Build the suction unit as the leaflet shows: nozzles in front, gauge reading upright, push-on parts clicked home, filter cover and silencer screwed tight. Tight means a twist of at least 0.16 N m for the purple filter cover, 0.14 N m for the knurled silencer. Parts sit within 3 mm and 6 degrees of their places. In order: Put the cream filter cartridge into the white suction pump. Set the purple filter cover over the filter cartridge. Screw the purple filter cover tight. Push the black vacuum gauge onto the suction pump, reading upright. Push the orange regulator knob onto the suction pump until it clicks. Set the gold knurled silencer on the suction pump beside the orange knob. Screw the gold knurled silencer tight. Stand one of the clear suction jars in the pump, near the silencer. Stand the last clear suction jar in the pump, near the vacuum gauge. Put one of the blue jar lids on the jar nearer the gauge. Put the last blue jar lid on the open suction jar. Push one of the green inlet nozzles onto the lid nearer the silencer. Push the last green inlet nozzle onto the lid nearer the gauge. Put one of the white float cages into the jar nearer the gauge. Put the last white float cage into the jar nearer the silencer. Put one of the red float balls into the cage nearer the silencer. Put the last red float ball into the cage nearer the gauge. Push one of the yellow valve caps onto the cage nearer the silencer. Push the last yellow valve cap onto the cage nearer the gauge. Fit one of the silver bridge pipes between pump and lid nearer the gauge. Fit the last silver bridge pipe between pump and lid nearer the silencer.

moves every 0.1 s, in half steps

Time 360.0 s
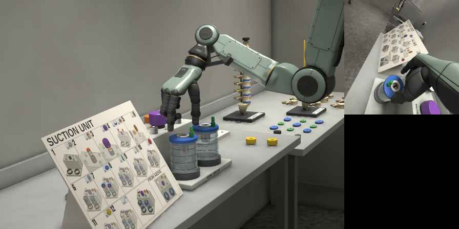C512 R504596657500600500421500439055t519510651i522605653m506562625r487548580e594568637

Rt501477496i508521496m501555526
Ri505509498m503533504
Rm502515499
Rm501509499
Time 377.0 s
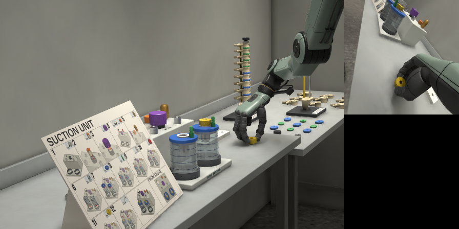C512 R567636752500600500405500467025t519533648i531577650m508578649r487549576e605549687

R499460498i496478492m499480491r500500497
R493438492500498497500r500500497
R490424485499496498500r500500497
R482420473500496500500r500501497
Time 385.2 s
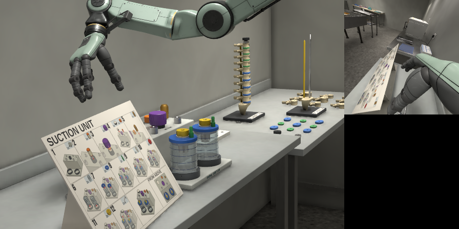C512 R451566632529594480442501419115t519487647i531625649m508626650r487548580e530522648

R495508494
hold
R501500502498500501500
hold
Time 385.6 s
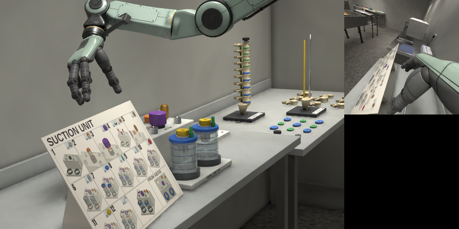C512 R450567631528594480443500418115t519487647i531625649m508626650r487548580e529522648

hold
hold
B507500500
B519500500
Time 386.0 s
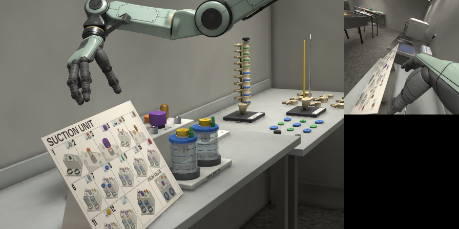C512 R449567631528594480443500418115t519487647i531625649m508626650r487548580e528522648

B532500500
B539500500
B538500500
B528500500
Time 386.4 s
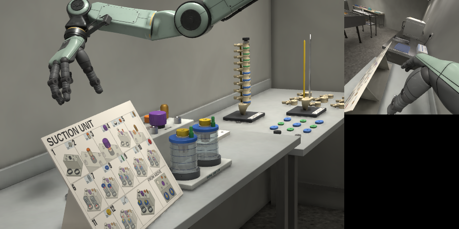C512 R433568637528594480443500418115t519487647i531625649m508626650r487548580e514522654

B514500500
hold
hold
hold
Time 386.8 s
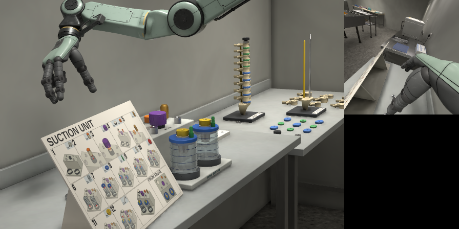C512 R431567638528594480443500418115t519487647i531625649m508626650r487548580e511522655

hold
hold
hold
hold
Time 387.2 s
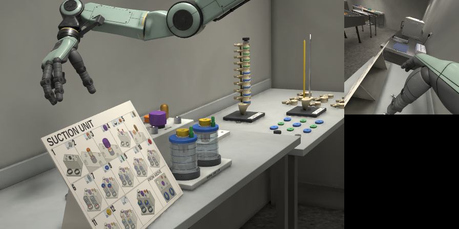C512 R430568638528594480443500418115t519487647i531625649m508626650r487548580e511522655

hold
R500504500
R498516501e500514500
R498526501e500528500
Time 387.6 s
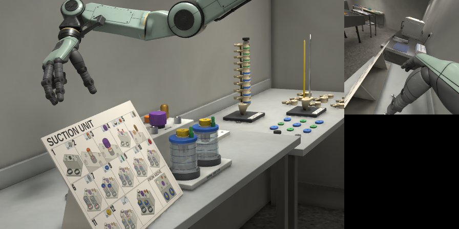C512 R431569638528594480443500418115t519487647i531625649m508626650r487548580e511523655

R500534500e500538500
R500540500e500540500
R502550499e500542500
R500550500e500540500
